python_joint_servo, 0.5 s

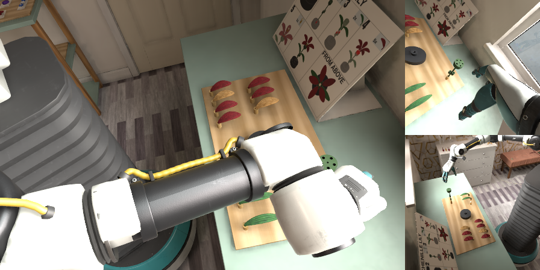R joints -11 83 78 101 -43 -23, 402 -636 214, 0 3 -100, 100 6 0, 96, tips 15 -12 123, 24 105 124, 6 106 125, -10 40 66, -21 39 60. Torso joints 448. Base. Camera 183 -711 712, 22 55 -80, 81 -56 -16
arm.servo_j([-0.198, 1.449, 1.368, 1.754, -0.744, -0.400])
arm.gripper.move(0.096)
arm.move_thumb(0.015, -0.012, 0.123)
arm.move_index(0.024, 0.105, 0.124)
arm.move_middle(0.006, 0.106, 0.125)
arm.move_ring(-0.010, 0.040, 0.066)
arm.move_little(-0.021, 0.039, 0.060)
torso.move(0.448)
base.move(0.000, 0.000, 0.000)

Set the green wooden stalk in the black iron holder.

arm.servo_j([0.147, 1.187, 1.379, 1.407, -1.047, -0.367])
arm.move_index(0.024, 0.106, 0.124)
arm.move_middle(0.005, 0.106, 0.125)
arm.move_little(-0.022, 0.039, 0.060)
